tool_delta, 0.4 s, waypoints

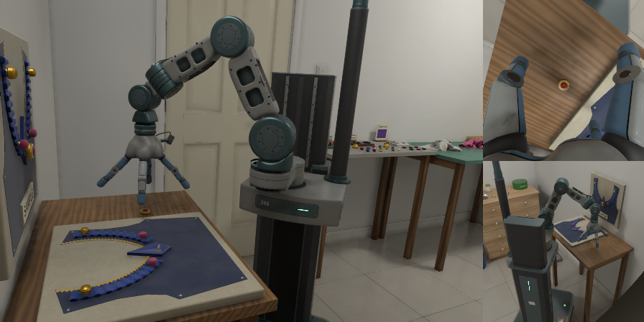R -261 321 968, 0 100 0, 16 0 -99, 160, tips 0 -92 158, 118 0 143, 0 92 158, -122 0 140. Base. Camera 400, 1 22 97, 100 -6 0

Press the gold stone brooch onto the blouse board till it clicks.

R500500506500500500478t500516499i506500494m500485499r498500498
